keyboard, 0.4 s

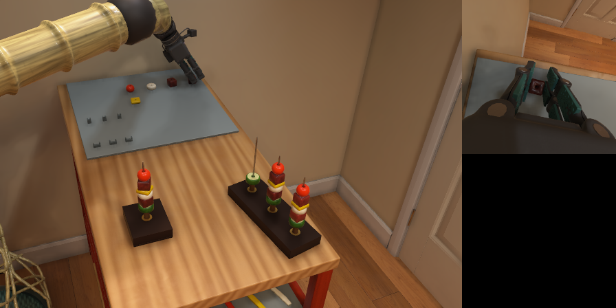R -87 763 1510, 49 86 14, 28 0 -96, 26. Base. Camera 803, 3 59 81, 100 -5 0

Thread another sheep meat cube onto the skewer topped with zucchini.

> d1 f1 s1 x4
